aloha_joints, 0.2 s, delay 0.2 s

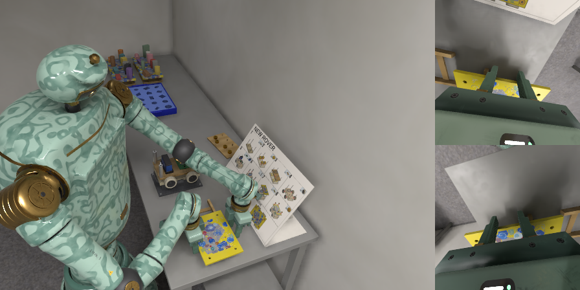R joints 43 10 -67 98 77 -122 82, 381 6 58, 9 5 -99, -51 86 0, 42. L joints 51 8 -47 67 83 -122 -69, 517 90 65, -8 -5 -100, 51 -86 0, 42. Torso joints 367. Base. Camera 499 -677 1008, -7 80 -59, 99 13 6
[0.898, 0.136, -0.816, 1.161, 1.448, -2.121, -1.204, 0.38, 0.749, 0.173, -1.176, 1.713, 1.339, -2.121, 1.427, 0.38, 0.367, 0.000, 0.000, 0.000]

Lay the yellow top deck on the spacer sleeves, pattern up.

[0.953, 0.161, -0.820, 1.275, 1.667, -2.314, -1.001, 0.38, 0.848, 0.171, -1.159, 1.805, 1.527, -2.285, 1.599, 0.38, 0.367, 0.000, 0.000, 0.000]
